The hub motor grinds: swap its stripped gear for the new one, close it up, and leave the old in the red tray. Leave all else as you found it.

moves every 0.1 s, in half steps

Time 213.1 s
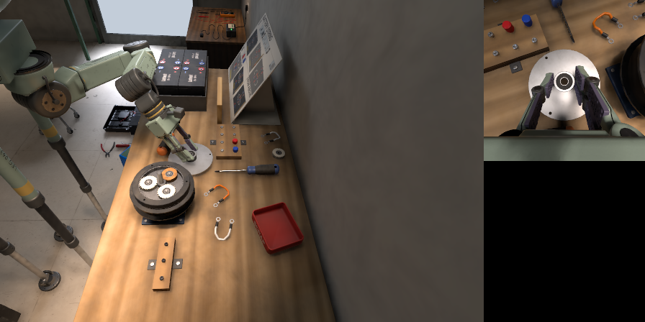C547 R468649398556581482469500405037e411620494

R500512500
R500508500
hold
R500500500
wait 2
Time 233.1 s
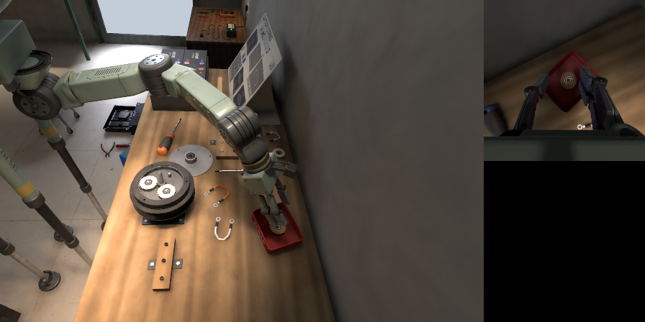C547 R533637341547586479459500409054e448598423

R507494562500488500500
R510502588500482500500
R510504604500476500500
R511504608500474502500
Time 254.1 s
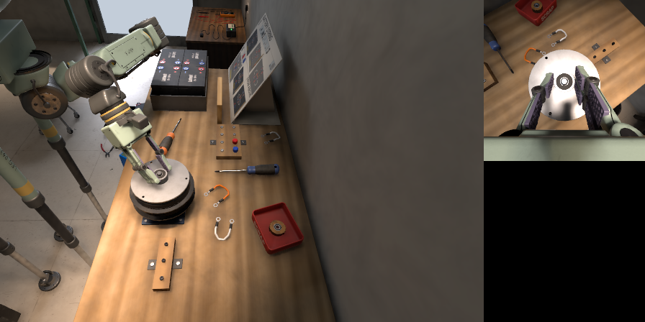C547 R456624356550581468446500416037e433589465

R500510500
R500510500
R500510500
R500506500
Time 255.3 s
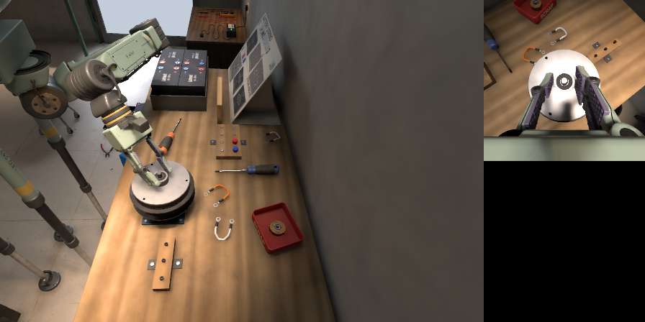C547 R456626356550581468446500416041e433590465

hold
hold
R500496500
R500486500
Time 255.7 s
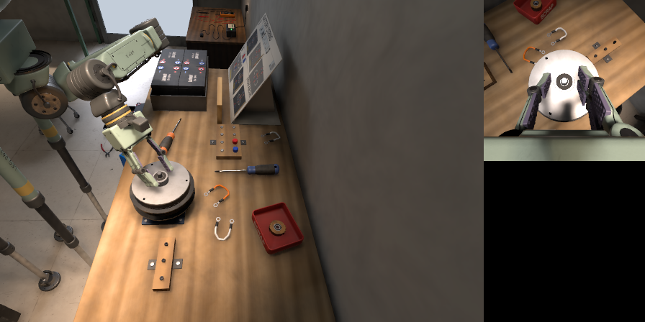C547 R456626356550581468446500416047e433590465

R501470492503504504500
R505448469506516509500
R510444439511528514500
R514474410518540519500
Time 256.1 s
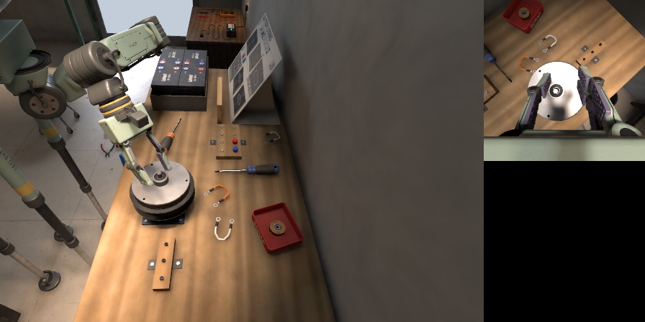C547 R458616347538586466434500425047e435586458

R518508393525548524500
R517532391529554523500e548518361
R516544396530556519500e538524357
R517554401531556517500e524524349
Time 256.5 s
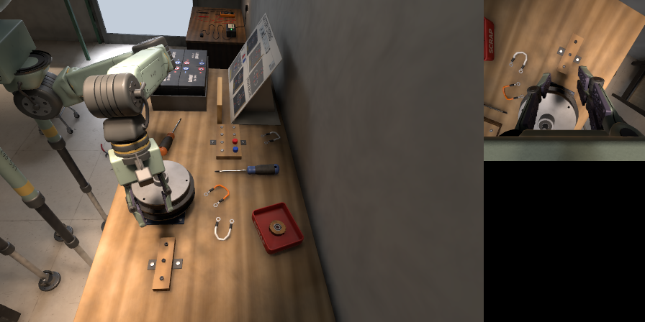C547 R461623324511597477410500457047e445588429

R517560403533556512500e509522344
R518564407532550509500e492526343
R516566418527544505500
R511562445518530501500
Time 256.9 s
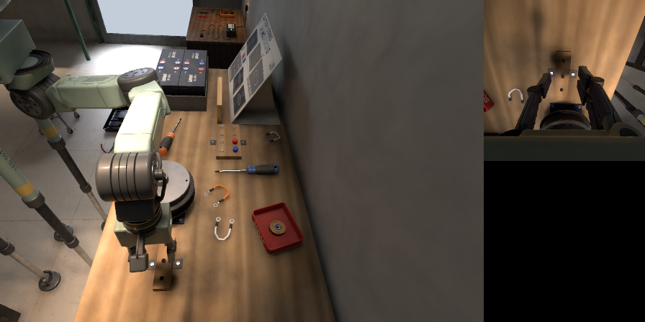C547 R464636306499600497400498490047e444594395

R506550477509514496500
R503534493504506497500
R504520499
hold
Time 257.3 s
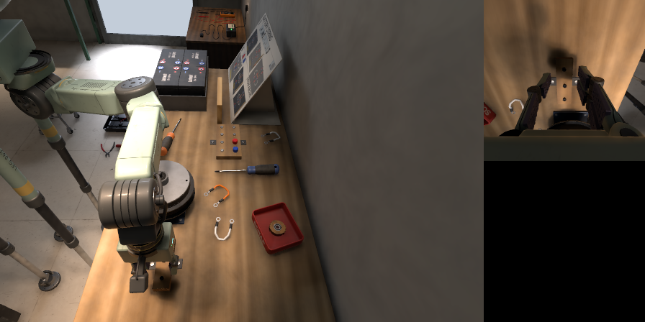C547 R465643304500600500400500495047e443597390

hold
R500500500
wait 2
R500500500500500500468
hold
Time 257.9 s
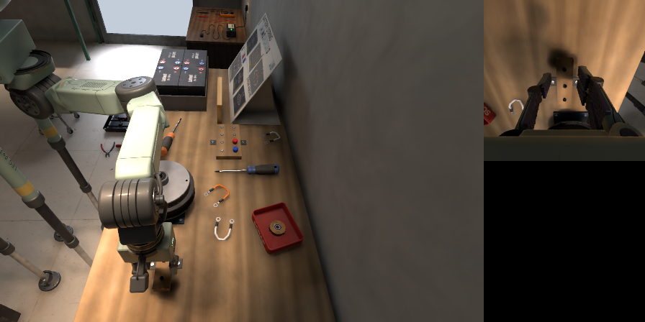C547 R465643304500600500400500495044e443597390

hold
hold
hold
hold
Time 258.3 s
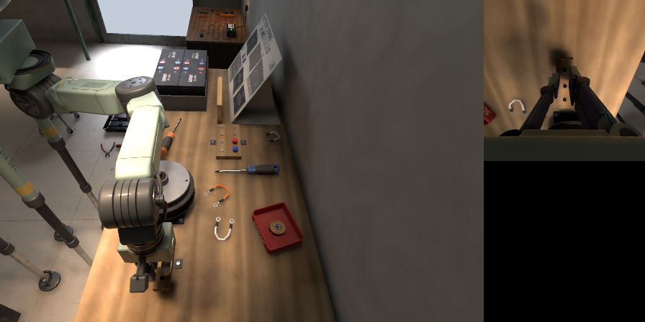C547 R465643304500600500400500495015e443597390

hold
hold
R500502500
R500506500
R500510500
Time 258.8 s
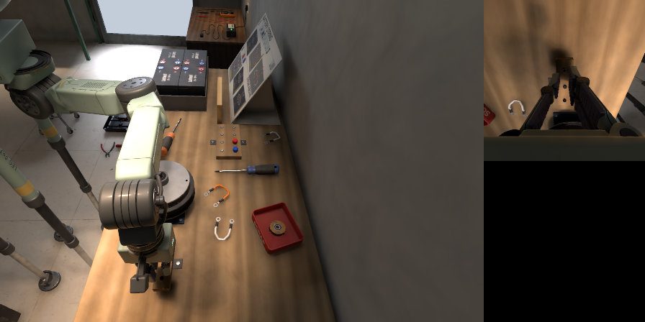C547 R465643304500600500400500495015e443597390

R500514500
R500516500
R500518500
R500516500
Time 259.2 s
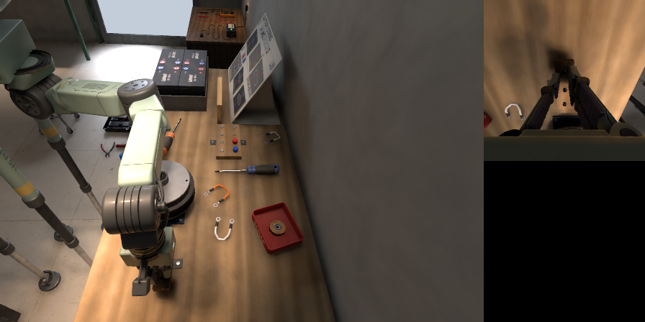C547 R465647304500600500400500495015e443599391

R500512500
R500510500
hold
R500504502
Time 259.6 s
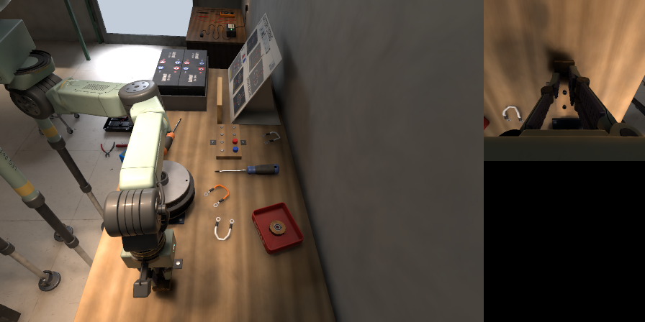C547 R465649304500600500400500495015e444600391

hold
hold
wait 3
R500500498500500500492
hold
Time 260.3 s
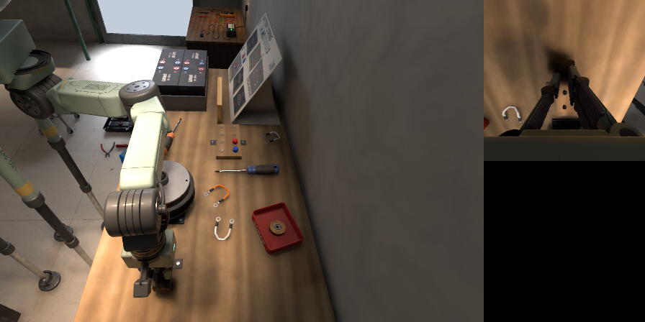C547 R465649304500600500400500495012e444600391

hold
hold
R500500500500500500497
hold
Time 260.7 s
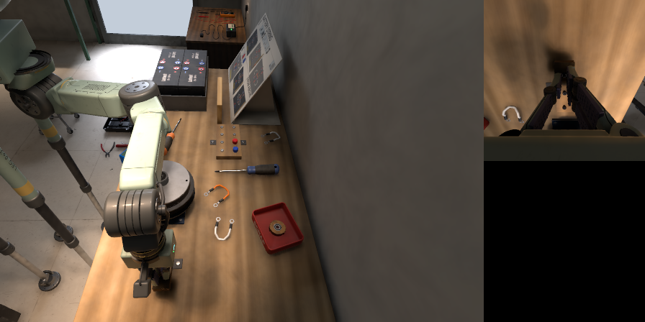C547 R465649304500600500400500495008e444600391

hold
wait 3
R500492500
R500478502500494500500
R500448514500460500500
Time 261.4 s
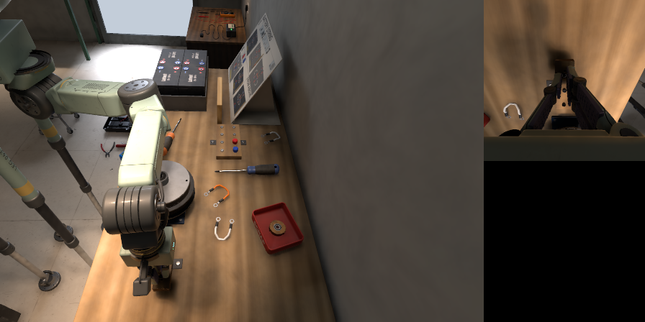C547 R465646304500600500401500490008e444599391

R501422528500422500500
R502422546500400500500
R502442557500394500500
R505452560500388500500
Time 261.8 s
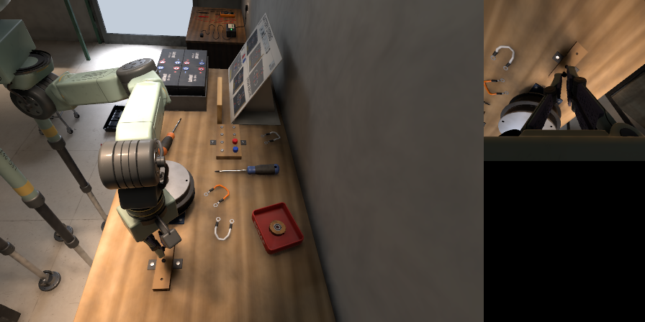C547 R465631315501600500433500426008e443590399

R506458556500390502500
R506462558500388502500
R508470557502392502500
R509476559502390500500
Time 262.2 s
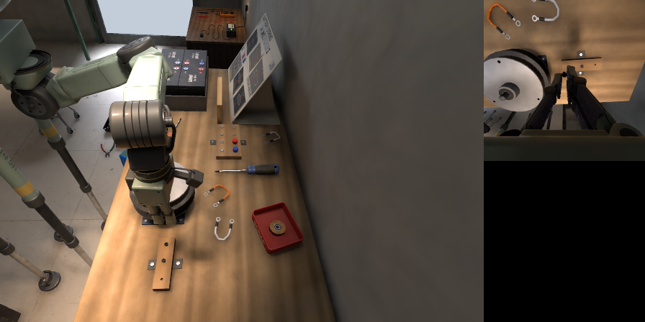C547 R467623327500600500509500400008e442582410

R511482561500388500500
R512488567500388500500e495488562
R515492573500390502500e499500561
R516498576500390502500e492492567
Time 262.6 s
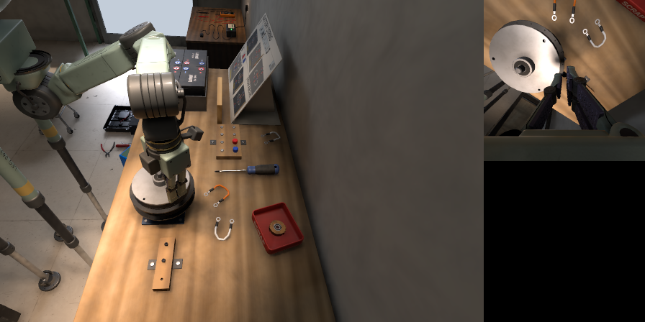C547 R470621342500600500579500438008e441578424

R516500580500392500500
R514502569500416500500
R511506551500442502500e491500542
R507512527502466502500e504518522
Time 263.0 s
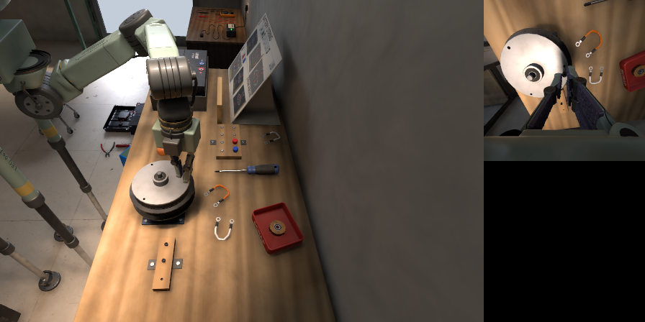C547 R473622355500600500599500489008e438575436

R502514510502480500500e509520506
R500508500500492500500
R500502498500498500500
hold
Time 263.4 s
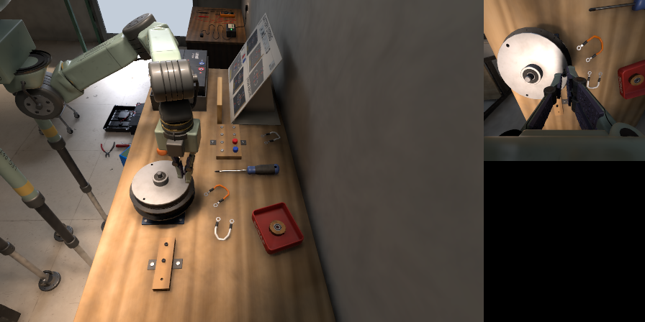C547 R473623355500600500600500496008e439578437

hold
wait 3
R500502500
R500506500
R500510500
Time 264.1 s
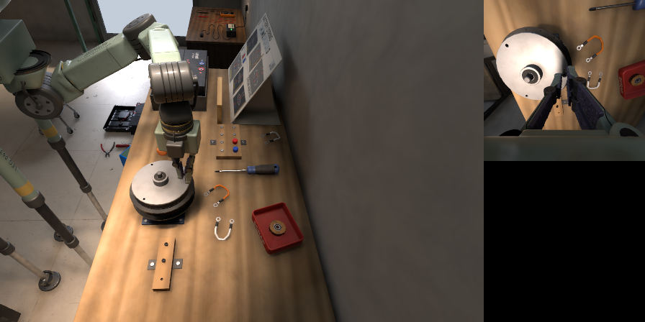C547 R473624355500600500600500495008e439578437

R502510500
R502510500
R500510500
R498510500
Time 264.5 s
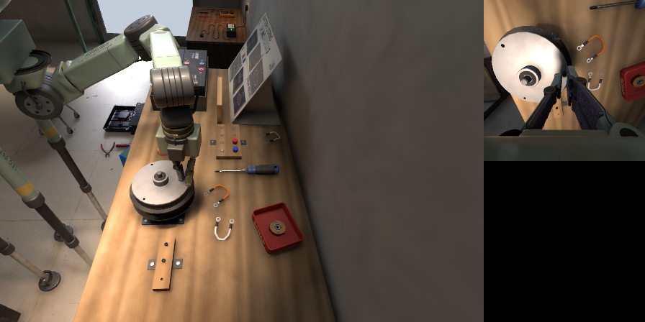C547 R473626355500600500600500495008e440579438

R500510502
R500510502
R500508500
R500506500
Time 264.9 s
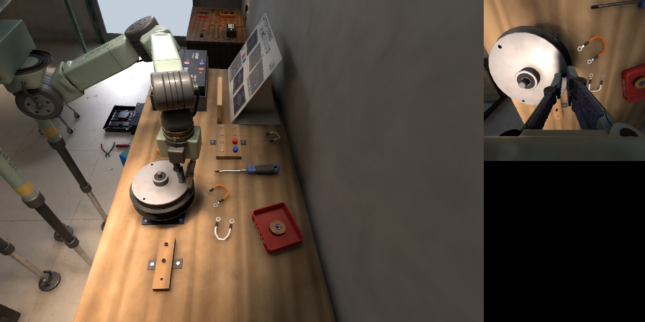C547 R473628355500600500600500495008e440580438

R500504500
hold
hold
R498502500500548500500
R496502501500598500500
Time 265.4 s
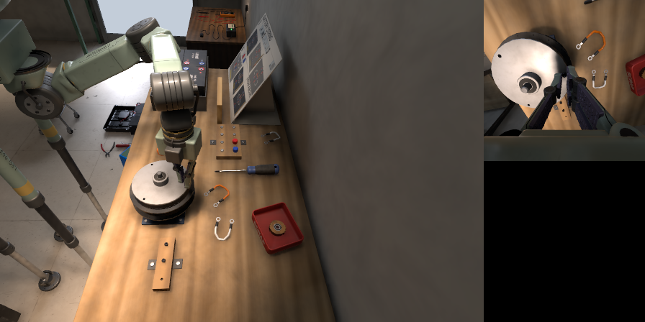C547 R472628355500600500596500472008e440581438

R496502503500616500500
R496502503500618500500e513536504
R497502505500618500500
R499502504500618500500
